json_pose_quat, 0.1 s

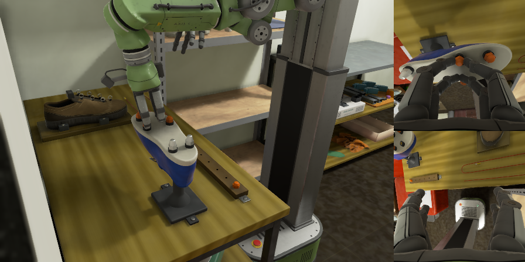R 344 -163 268, 37 32 -87, 0 -94 -34, 126, tips 18 -74 147, 18 74 147, -18 74 147, -18 -74 147. L 626 208 194, -17 2 -99, -17 -99 1, 11, tips 18 13 146, 18 -14 146, -18 -5 143, -18 6 143. Base. Camera 872 879 538, -43 -77 -47, -88 47 2
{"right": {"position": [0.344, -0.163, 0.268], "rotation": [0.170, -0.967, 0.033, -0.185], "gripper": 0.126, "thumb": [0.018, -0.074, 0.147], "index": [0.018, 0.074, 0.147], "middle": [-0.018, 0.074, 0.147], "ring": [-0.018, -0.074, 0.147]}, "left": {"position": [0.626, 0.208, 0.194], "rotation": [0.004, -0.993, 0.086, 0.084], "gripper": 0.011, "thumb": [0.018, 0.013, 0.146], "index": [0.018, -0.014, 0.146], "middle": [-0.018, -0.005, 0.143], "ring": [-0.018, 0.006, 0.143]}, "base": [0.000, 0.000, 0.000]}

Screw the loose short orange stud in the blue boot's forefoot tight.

{"left": {"position": [0.626, 0.207, 0.194], "rotation": [0.004, -0.993, 0.082, 0.084], "gripper": 0.000, "thumb": [0.018, 0.012, 0.146], "index": [0.018, -0.012, 0.145], "middle": [-0.018, -0.004, 0.142], "ring": [-0.018, 0.005, 0.143]}}
